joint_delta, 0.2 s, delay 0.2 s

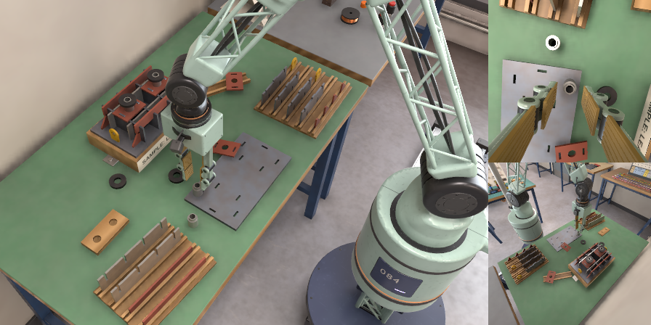R joints 66 25 122 0 33 -66, 276 -556 916, 0 0 -100, 0 -100 0, 45. Torso joints 29. Base. Camera 878 -60 2001, -52 -31 -80, -54 84 3

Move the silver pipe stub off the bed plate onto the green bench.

R500498499500503501500 T492 B500500500
